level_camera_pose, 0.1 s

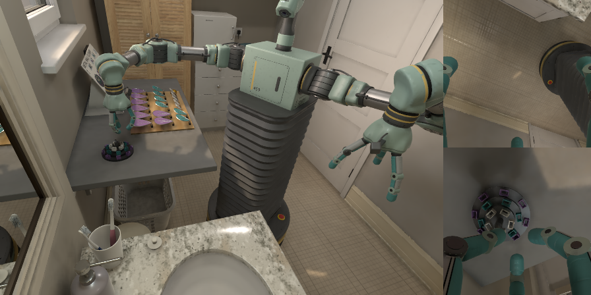R -356 516 818, 1 100 0, 75 -1 -66, 31, tips 0 -24 147, 20 12 147, -21 12 147. L 406 369 457, 0 100 0, -96 0 29, 142, tips 0 82 147, 71 -41 147, -71 -41 147. Base. Camera 645, 5 58 81, 100 -9 0
R411629455501600500575499434031t500500500i500500500m500500500 L602592364500600500404500529142t500500500i500500500m500500500 B500500500

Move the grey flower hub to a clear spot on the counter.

R403635454500600500576500434032
